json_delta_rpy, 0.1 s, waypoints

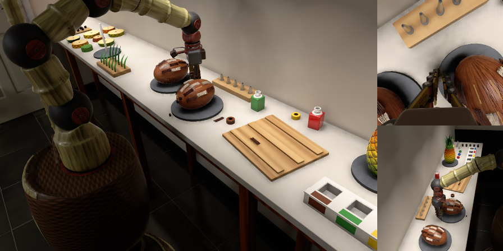R 548 184 891, 1 0 -100, -30 -95 -1, 11. Base. Camera 40 -921 1510, 31 77 -55, 89 -44 -11

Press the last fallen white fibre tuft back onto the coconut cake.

{"arm": {"position": {"x": 1.0, "y": -0.6, "z": 38.9}, "rotation": {"roll": -5.1, "pitch": 4.5, "yaw": 4.3}, "grip": 0.07}, "base": {"forward": 0.1, "left": 0.5, "turn_left": 0.0}}
